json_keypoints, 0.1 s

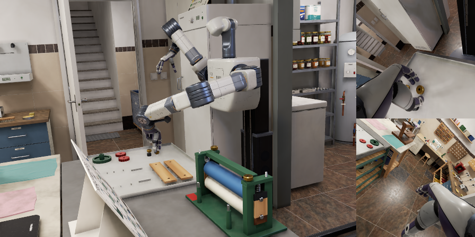R 193 -596 379, 0 0 -100, 100 0 0, 96, tips 15 -12 123, 21 106 124, 4 106 125, -13 107 122, -28 104 102. L 487 7 34, 0 0 -100, 51 86 0, 37, tips 15 -21 124, 24 -73 125, 6 -73 125, -10 -40 66, -21 -39 60. Base. Camera 914 1488 501, -34 -92 -20, -93 36 -6
{"right": {"points": [193.5, -595.7, 499.3, 135.5, -595.8, 379.3, 251.5, -595.8, 379.3], "thumb": [14.9, -12.0, 123.1], "index": [21.1, 105.6, 124.2], "middle": [3.9, 106.3, 125.3], "ring": [-12.6, 106.7, 121.6], "little": [-28.1, 104.4, 102.2]}, "left": {"points": [486.5, 7.7, 154.4, 501.5, 31.8, 34.3, 471.9, -17.3, 34.4], "thumb": [14.8, -20.7, 124.3], "index": [23.6, -73.3, 125.1], "middle": [5.9, -72.8, 124.9], "ring": [-9.7, -40.4, 65.7], "little": [-21.0, -39.3, 59.9]}, "base": [0.0, 0.0, 0.000]}

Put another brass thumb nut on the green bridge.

{"right": {"points": [193.3, -595.7, 499.4, 135.3, -595.7, 379.4, 251.3, -595.7, 379.4]}, "left": {"points": [485.8, 8.5, 141.4, 500.9, 32.7, 21.3, 471.3, -16.6, 21.4], "thumb": [14.9, -20.5, 124.3], "ring": [-9.7, -40.5, 65.6], "little": [-20.7, -39.3, 60.0]}, "base": [-0.1, 0.0, 0.000]}
